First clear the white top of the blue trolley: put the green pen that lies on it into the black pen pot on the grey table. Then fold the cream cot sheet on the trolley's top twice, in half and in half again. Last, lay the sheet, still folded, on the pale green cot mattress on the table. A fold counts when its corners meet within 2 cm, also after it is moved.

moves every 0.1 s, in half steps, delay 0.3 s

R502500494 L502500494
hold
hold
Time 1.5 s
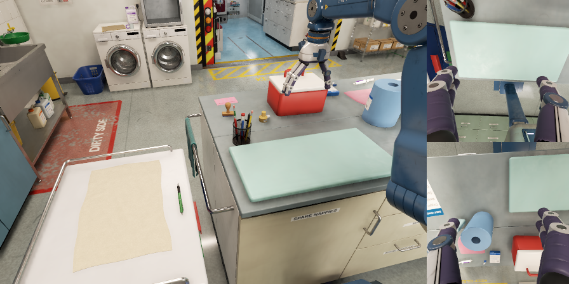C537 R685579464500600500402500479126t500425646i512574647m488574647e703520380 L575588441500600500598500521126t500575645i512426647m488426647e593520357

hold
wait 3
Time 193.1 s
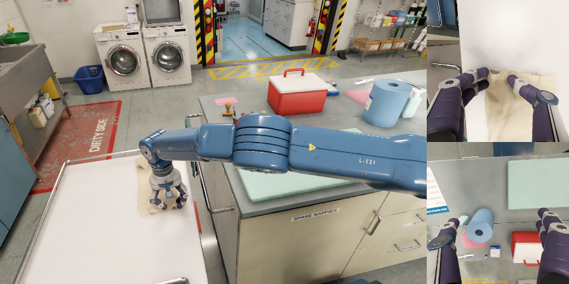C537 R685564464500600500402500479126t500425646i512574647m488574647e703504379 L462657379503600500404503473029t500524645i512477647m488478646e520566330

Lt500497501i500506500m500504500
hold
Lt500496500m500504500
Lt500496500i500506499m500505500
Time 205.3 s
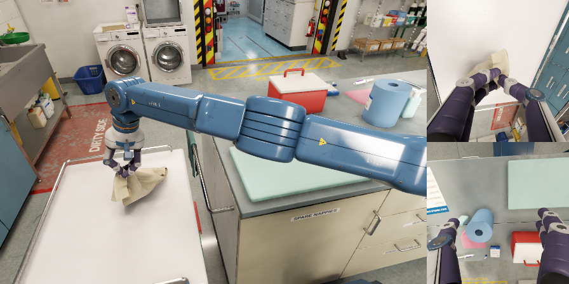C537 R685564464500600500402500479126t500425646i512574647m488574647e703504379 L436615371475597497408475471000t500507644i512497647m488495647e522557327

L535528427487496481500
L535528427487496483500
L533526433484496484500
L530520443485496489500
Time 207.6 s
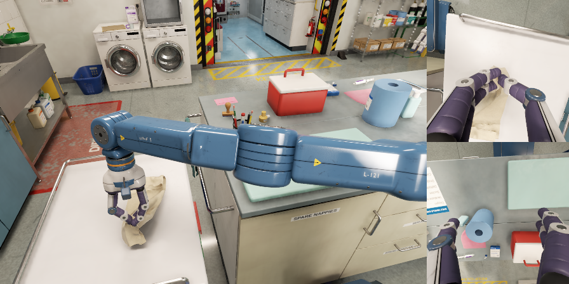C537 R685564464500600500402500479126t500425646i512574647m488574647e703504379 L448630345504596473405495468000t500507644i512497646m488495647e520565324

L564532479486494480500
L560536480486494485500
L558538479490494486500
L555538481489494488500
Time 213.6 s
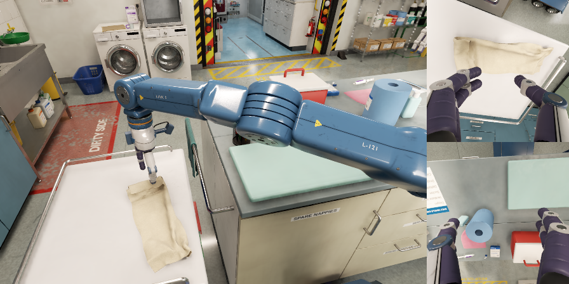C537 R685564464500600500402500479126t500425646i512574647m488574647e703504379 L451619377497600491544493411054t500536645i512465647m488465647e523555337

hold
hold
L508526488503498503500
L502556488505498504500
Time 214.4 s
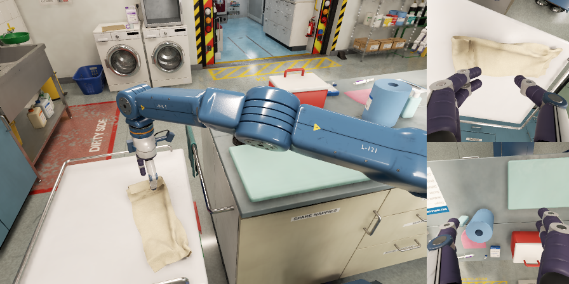C537 R685564464500600500402500479126t500425646i512574647m488574647e703504379 L450627378496600493545496411054t500536645i512465647m488465647e522557336

L501566492
L505546491505498504500
L510532491
L510524489
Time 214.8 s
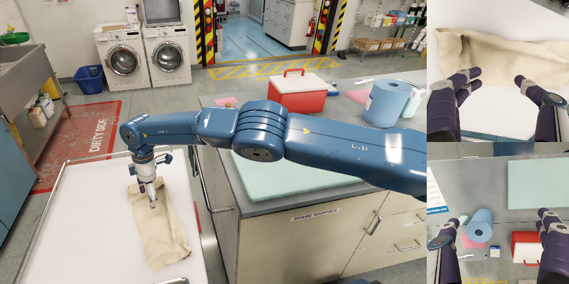C537 R685564464500600500402500479126t500425646i512574647m488574647e703504379 L446646378493600497546500411054t500536645i512465647m488465647e521566340

L512518489
L514518490
L514508490
hold
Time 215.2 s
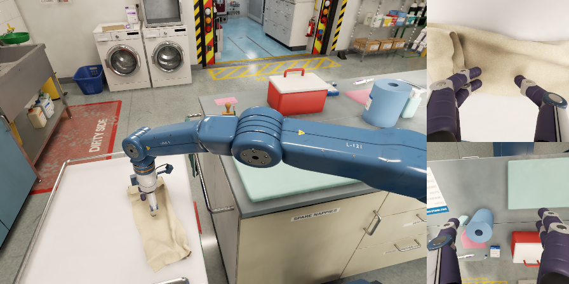C537 R685564464500600500402500479126t500425646i512574647m488574647e703504379 L445655378492600498546502411054t500536645i512465647m488465647e521571344

hold
L512498489500500500500t500499501
hold
hold
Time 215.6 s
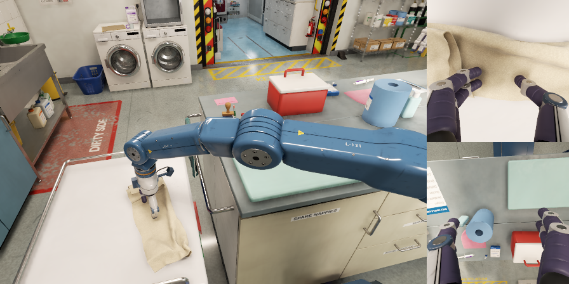C537 R685564464500600500402500479126t500425646i512574647m488574647e703504379 L445657378492600499546503411054t500537645i512465646m488465647e521573345

L512498489t500495500i500505500m500505500
hold
Lt500495500m500505500
L512498489502500501500t500495500i500505500m500506500
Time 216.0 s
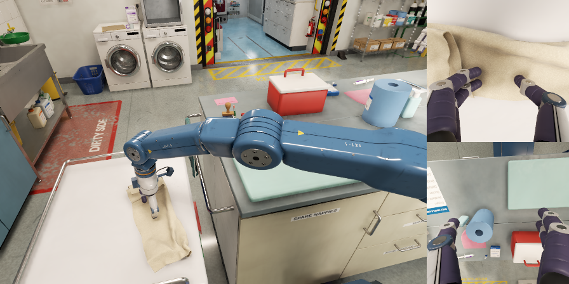C537 R685564464500600500402500479126t500425646i512574647m488574647e703504379 L445657378492600499546502411053t500536646i512465647m488465647e521574345

Lt500495500i500505500m500506500
Lt500495500m500506500
L512498489502498501500t500495500i500505500m500506500
L512498489504498501500t500495500i500505500m500506500
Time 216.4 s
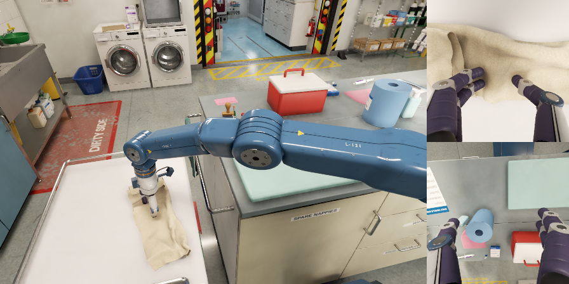C537 R685564464500600500402500479126t500425646i512574647m488574647e703504379 L445657378492600499546503411041t500530645i512471646m488473647e521573345

L512498489504500501500m500506500
L510498489504500501500t500496500i500504500m500506499
L510498489504500499500t500496500i500504500m500506499
Lt500496501i500504501m500505500
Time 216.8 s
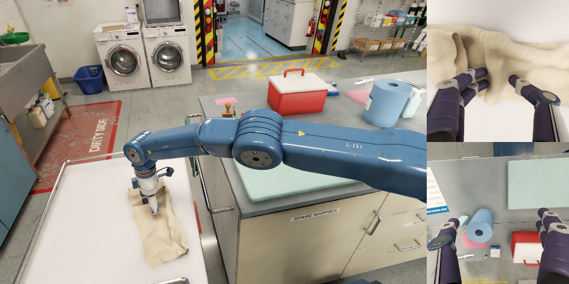C537 R685564464500600500402500479126t500425646i512574647m488574647e703504379 L445657378492600500546504411032t500526645i512475646m488478647e521573344

L512498489504500501500i500504500m500504500
Lt500497501i500505500m500504500
L512498489503498499500t500496501i500506500m500505500
L510498491t500496500m500505500
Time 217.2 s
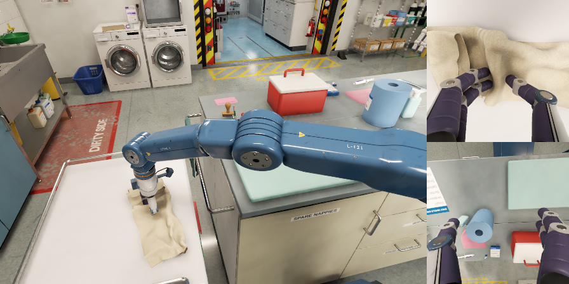C537 R685564464500600500402500479126t500425646i512574647m488574647e703504379 L445657378492600503546506411020t500520645i512480647m488485647e521572342

Lt500496500i500505500m500505500
Lt500496500i500506500m500505500
Lt500497501i500506500m500505500
Lt500497501i500505500m500505500
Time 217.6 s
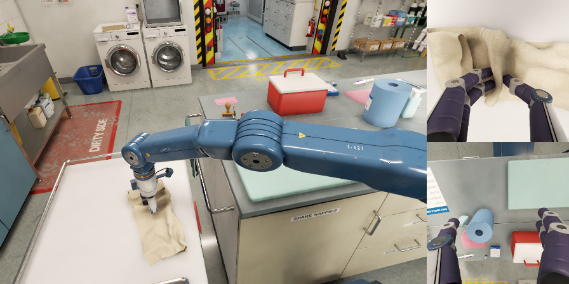C537 R685564464500600500402500479126t500425646i512574647m488574647e703504379 L445657378493600504546507412011t500515645i512485647m488489647e521572342

Lt500497501i500505500m500505500
Lt500496500i500505500m500505500
Lt500495500i500506500m500506500
Lt500499500i500506500m500505499
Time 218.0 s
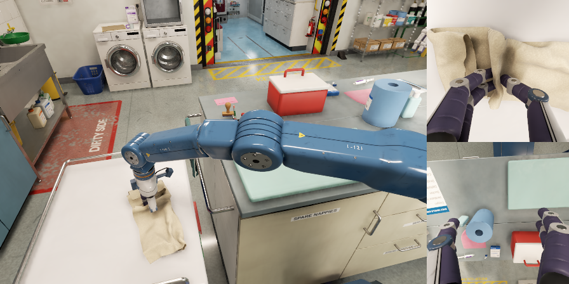C537 R685564464500600500402500479126t500425646i512574647m488574647e703504379 L445657378493600504546507412001t500511645i512491647m488494647e521573342

Li500507499m500503498
Lt500492497i500507497m500508496
Lt500482492i500513493m500515493
Lt500474486i500519489m500522489
Lt500473485i500520489m500523488
Li500520489
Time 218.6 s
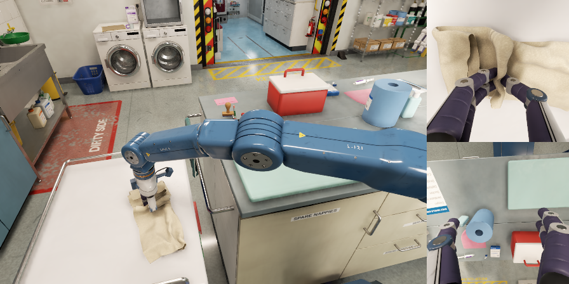C537 R685564464500600500402500479126t500425646i512574647m488574647e703504379 L445656378492600504546507412000t500511646i512495648m488496648e521572342

hold
L513486487499500502500
L513462487498500506500
L513436487499498508500
L515420486500498506500
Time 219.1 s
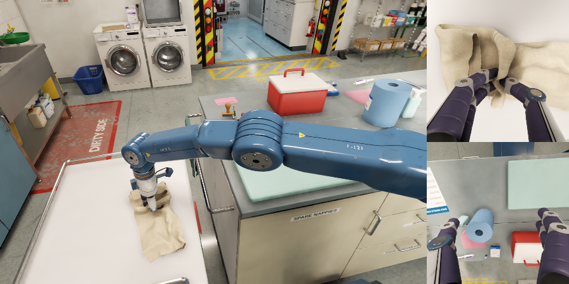C537 R685564464500600500402500479126t500425646i512574647m488574647e703504379 L445657378492600504546507412000t500509646i512495647m488496648e521572342

L516416484499500504500
L514418484
L514422484
L513424479497500501500
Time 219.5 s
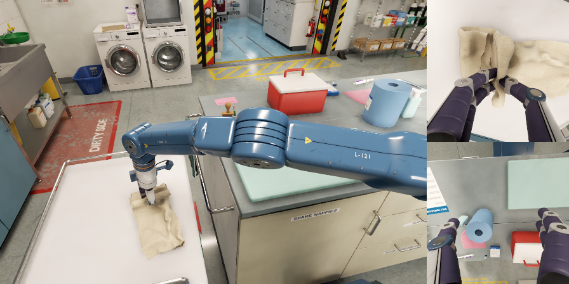C537 R685564464500600500402500479126t500425646i512574647m488574647e703504379 L445647378488599504546509412000t500509646i512495647m488496648e520565333

L516424472494500500500
L520424465490504499500
L522426461486508497500
L522430461484512497500
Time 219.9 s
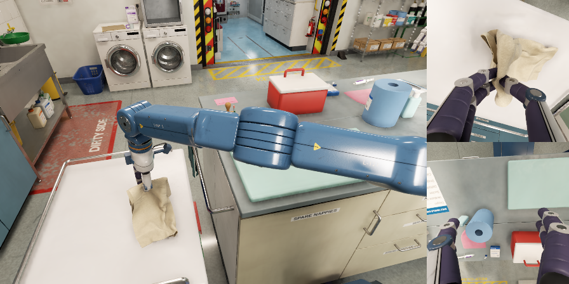C537 R685564464500600500402500479126t500425646i512574647m488574647e703504379 L445631377487599503545508411000t500509646i512495647m488496648e521560328

L520430460485516495500
L520434458487518494500
L522438453490518492500
L527454439490518486500
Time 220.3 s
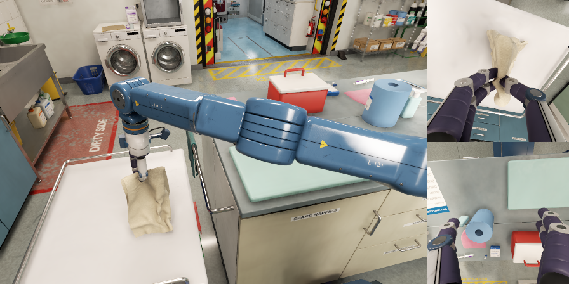C537 R685564464500600500402500479126t500425646i512574647m488574647e703504379 L447616372489599495540500408000t500509646i512495647m488496648e522555327

L528468429492518480500
L528484429495516477500
L524496443498512482500
L520500465
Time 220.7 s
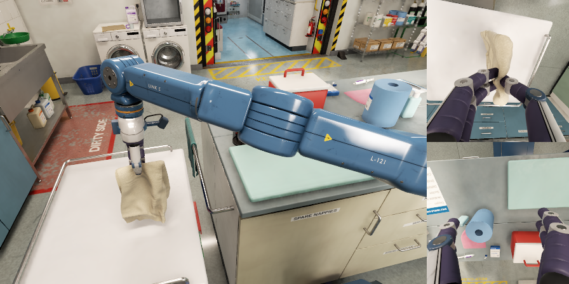C537 R685564464500600500402500479126t500425646i512574647m488574647e703504379 L450603363496599487525489404000t500509646i512495647m488496648e523552327

L517500482499502497500
L515500488498500499500
hold
hold
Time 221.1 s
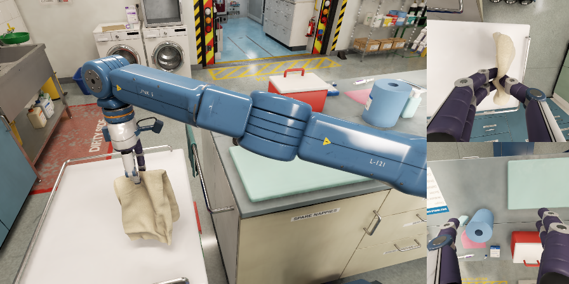C537 R685564464500600500402500479126t500425646i512574647m488574647e703504379 L452602355505599486517486402000t500509646i512495647m488496648e523553326

hold
L515498488
hold
hold
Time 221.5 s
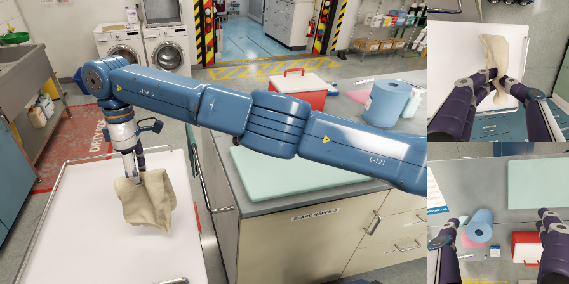C537 R685564464500600500402500479126t500425646i512574647m488574647e703504379 L452602355506599486516485403000t500509646i512495647m488496648e523553327

hold
hold
hold
hold
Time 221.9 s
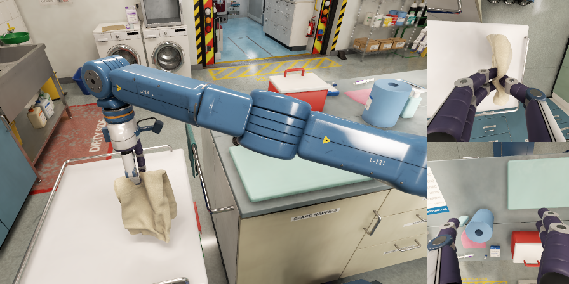C537 R685564464500600500402500479126t500425646i512574647m488574647e703504379 L452602355506599486516485403000t500509646i512495647m488496648e523553327

hold
hold
hold
hold
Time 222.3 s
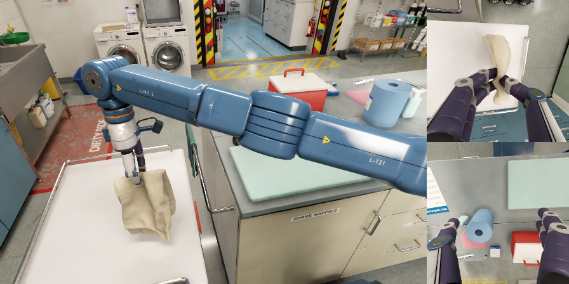C537 R685564464500600500402500479126t500425646i512574647m488574647e703504379 L452602355506599486516485403000t500509646i512495647m488496648e523553327

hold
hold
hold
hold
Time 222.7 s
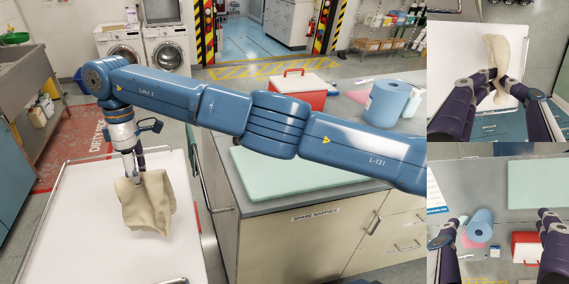C537 R685564464500600500402500479126t500425646i512574647m488574647e703504379 L452602355506599486516485403000t500509646i512495647m488496648e523553327

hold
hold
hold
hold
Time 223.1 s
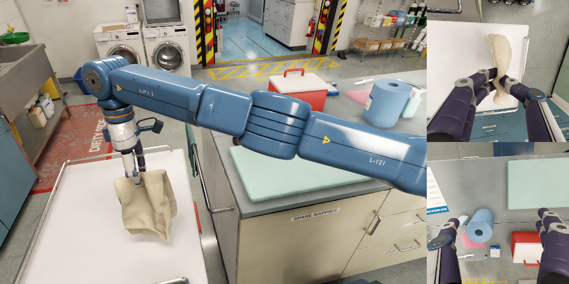C537 R685564464500600500402500479126t500425646i512574647m488574647e703504379 L452602355506599486516485403000t500509646i512495647m488496648e523553327

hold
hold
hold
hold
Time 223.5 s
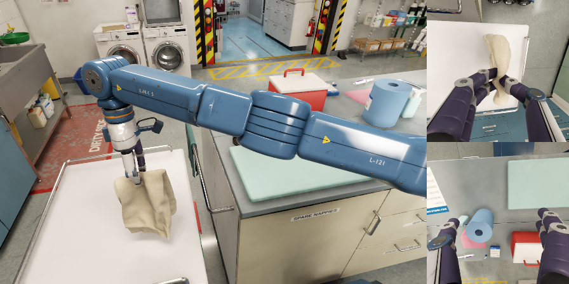C537 R685564464500600500402500479126t500425646i512574647m488574647e703504379 L452602355506599486516485403000t500509646i512495647m488496648e523553327

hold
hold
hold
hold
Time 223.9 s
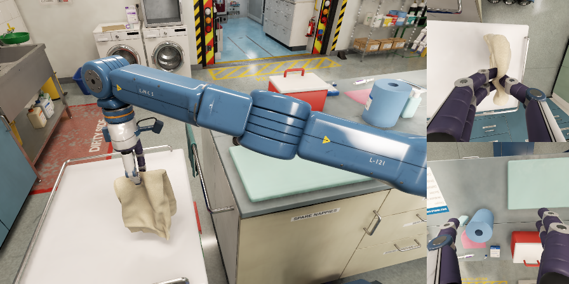C537 R685564464500600500402500479126t500425646i512574647m488574647e703504379 L452602355506599486516485403000t500509646i512495647m488496648e523553327

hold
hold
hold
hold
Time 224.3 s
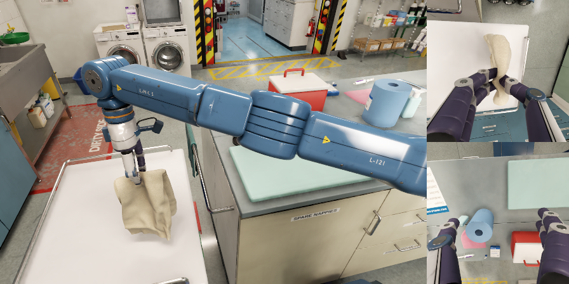C537 R685564464500600500402500479126t500425646i512574647m488574647e703504379 L452602355506599486516485403000t500509646i512495647m488496648e523553327

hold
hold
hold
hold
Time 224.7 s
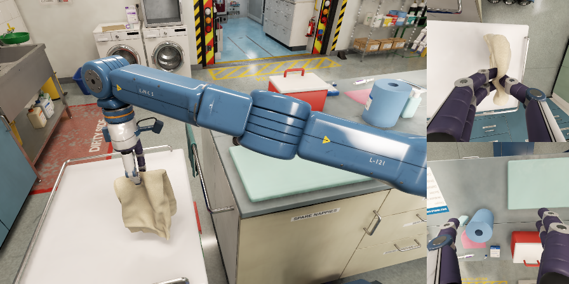C537 R685564464500600500402500479126t500425646i512574647m488574647e703504379 L452602355506599486516485403000t500509646i512495647m488496648e523553327

L515524494499500502500
L514548503498500506500
L511552518499500508500
L506544534505500510500
